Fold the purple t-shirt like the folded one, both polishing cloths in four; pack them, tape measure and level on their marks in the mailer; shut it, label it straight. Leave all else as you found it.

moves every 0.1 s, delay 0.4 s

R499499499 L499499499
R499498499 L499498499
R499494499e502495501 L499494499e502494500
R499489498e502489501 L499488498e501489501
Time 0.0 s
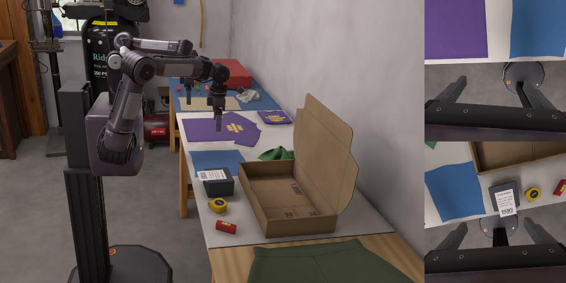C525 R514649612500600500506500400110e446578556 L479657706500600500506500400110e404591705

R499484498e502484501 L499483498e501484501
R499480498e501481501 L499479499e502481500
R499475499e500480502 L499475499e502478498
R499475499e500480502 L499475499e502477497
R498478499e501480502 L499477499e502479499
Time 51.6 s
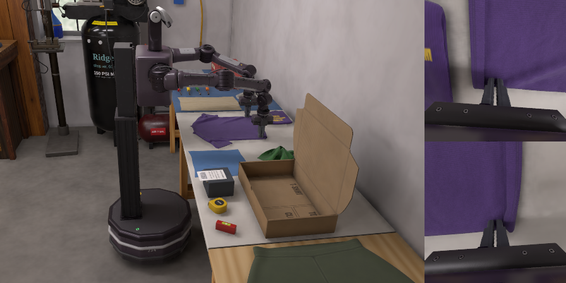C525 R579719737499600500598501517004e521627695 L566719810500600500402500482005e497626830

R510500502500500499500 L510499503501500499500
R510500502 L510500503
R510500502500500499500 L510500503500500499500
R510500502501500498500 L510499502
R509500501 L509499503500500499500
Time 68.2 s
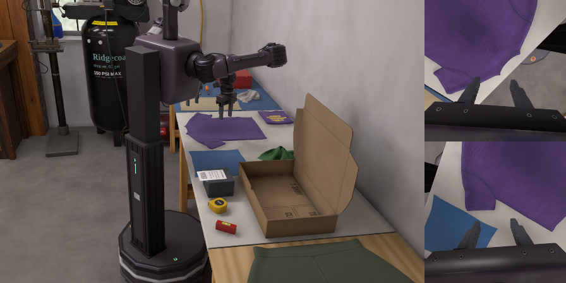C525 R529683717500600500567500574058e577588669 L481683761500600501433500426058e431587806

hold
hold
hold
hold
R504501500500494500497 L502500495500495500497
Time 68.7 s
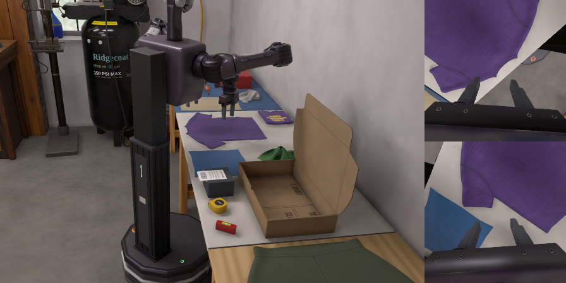C525 R530683717500600500564500577058e581588671 L481683760500600500436500423058e429587803

R508502503500488500500 L504501492500489500500
R514503506500486500500 L508503487500487500500
R521505508500486500492 L512504482500488500500
R527507511500486500500 L515506476500488500493
R531509513500486500496 L517507471500487499490e538505492
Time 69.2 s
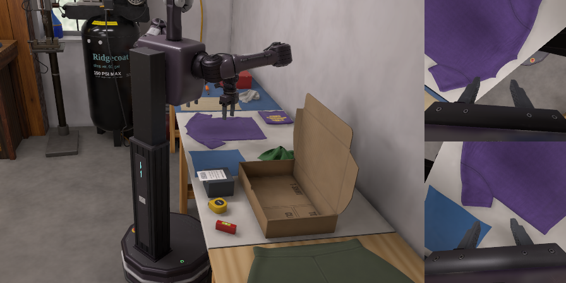C525 R532684718500600500557500582055e581588670 L482684758500600500442500418058e431588802

R535510514501486500500 L519508468500487499500e544496486
R537511515501486499497 L521509466500488500497e547497482
R538512515500486499500e500501502 L522510464500488500500e546508480
R538512516500486500496e499501505 L522511463500487500496e543515480
R537512517501486500500e499502507 L521512464500487500500e540516477
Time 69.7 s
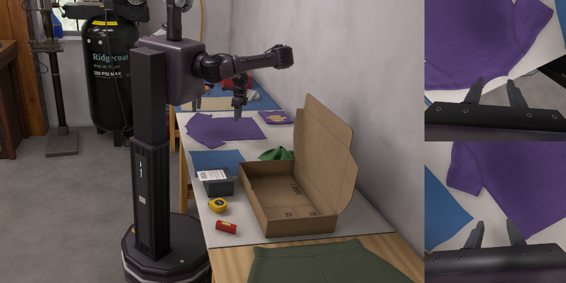C525 R548688724499600500533500595043e582590665 L490688744500600500464500407045e451589797

R534513515501485499496 L521512464500488499497e536516475
R530512513500485499500 L520512465500488499500e531517475
R526512512500486499496 L518512467499488499497e527516474
R520512509500486500500 L515512470499487499500
R514511507501487500500 L513513475500487499496
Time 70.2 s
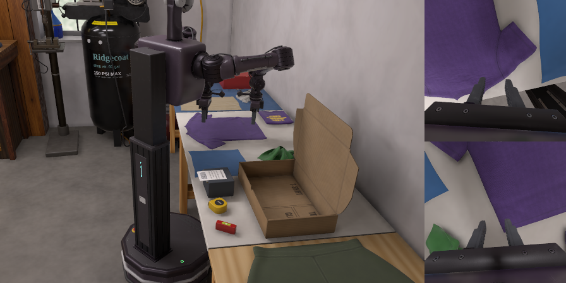C525 R570696732499600500506500600032e582591667 L502694723499600501487501401035e474596783

R509512504500492499500 L509513479500488500500
R506512504e500512505 L506512483500489500500
R504513503e501517502 L503513488500493499500
R504514502e500516504 L501515491
R504513502e500510505 L500516493
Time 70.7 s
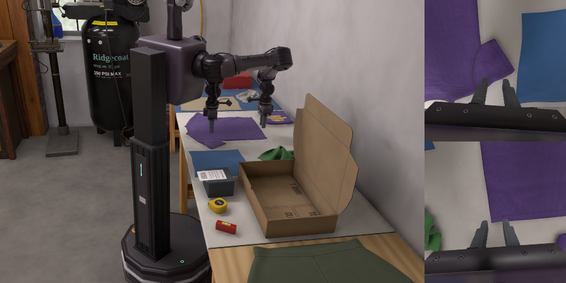C525 R581703736500600500483500598028e581593673 L510701708499600501511501401028e486604770

R502512502 L501516494e502513494
R501509501 L500513495e499517498
R500506499 L499509496e498516499
R499502500501500500500
hold
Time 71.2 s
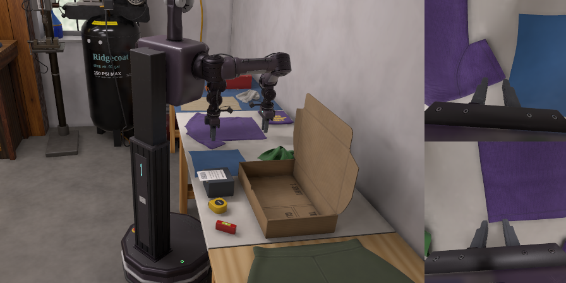C525 R584711737500600500482500598028e581600675 L512710702500600501518501402028e488611764

hold
hold
hold
R499498501
R499498502 L498499501
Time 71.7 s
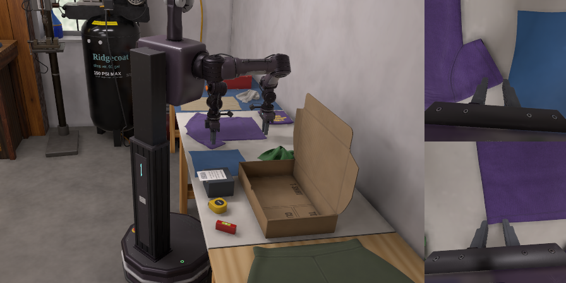C525 R584713737500600501482499598028e581601675 L512713702500600501517501402028e488615764

R499498503
L498500500
hold
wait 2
R498502499 L498502500
R498506499 L498505500
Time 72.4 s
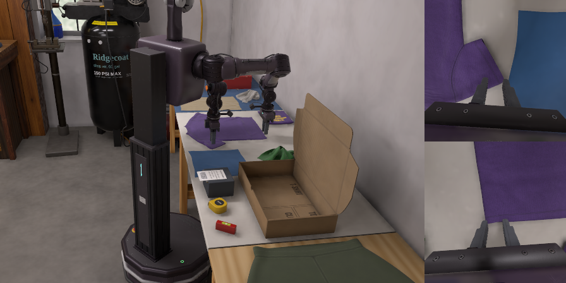C525 R584712738500600501482499598028e581601676 L511713702500600500517500402028e488615764

R497509499 L498509501
R496511499 L497511501e496512502
R497511499 L498511500e495516502
R498510499 L498510500e496514500
R498507499 L498507500
R498504499 L499505500
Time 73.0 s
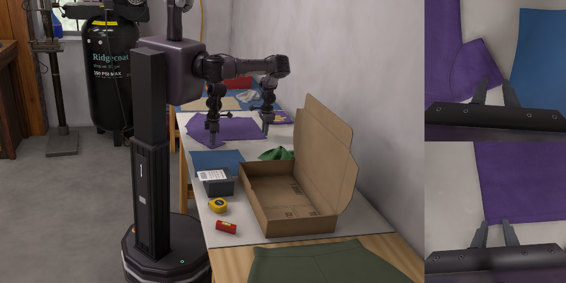C525 R584716738500600501482499598028e581603677 L511716702500600501517501402028e487618764

R499502499
R499502499499500500496 L498501501500500500496
R498502500
R498502501500500500490 L498501502500500500490
R498502501 L498501503
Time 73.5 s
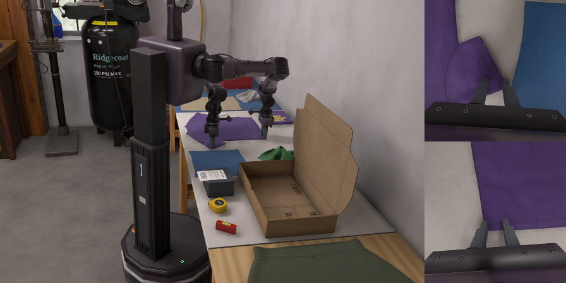C525 R583720738500600501482499598028e581605678 L511720702500600501517501402028e486622764

R498502500500500500496 L498501503500500500490
R498502501 L499501503500500500494
R498502501499500500496 L499501503500500500491
R498502502 L498501503
R498502502500500500497 L498501503
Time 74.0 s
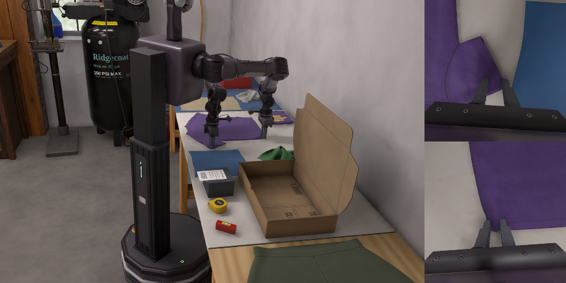C525 R583720739500600501482499598014e580606678 L511720703500600500517500402018e486622765

L498501503500500501497
R498502500500500500495
R498502501 L498501502
R498502501 L498501503
R498502501
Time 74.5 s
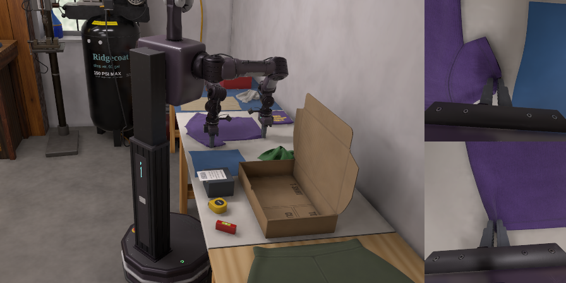C525 R583720740500600501482499598005e580606679 L510720704500600500517500402003e485622766

hold
hold
hold
hold
R498499499499500500500 L499495501499500499500
